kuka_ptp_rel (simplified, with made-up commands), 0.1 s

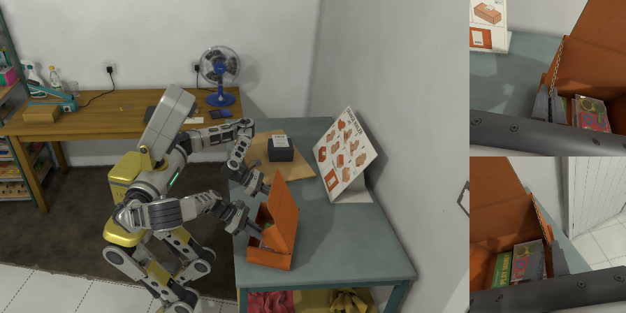R joints 133 27 -128 132 -132 69 117, 474 -100 157, 84 0 -54, 1 -100 0, 14. L joints 93 42 -93 133 -151 92 95, 484 124 147, 88 4 -47, 5 -100 2, 2. Torso joints 272. Base. Camera 632 -969 1131, -22 78 -59, 96 28 0

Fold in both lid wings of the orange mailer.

R: PTP_REL {A1 4.72, A2 2.86, A3 -1.41, A4 -1.14, A5 8.12, A6 -4.15, A7 -12.32}
R: GRIP(26.5)
L: PTP_REL {A1 -0.11, A2 -0.05, A3 -0.11, A4 -0.07, A5 -0.16, A6 -0.04, A7 0.05}
L: GRIP(0.3)
SET_torso({t1 0.9})
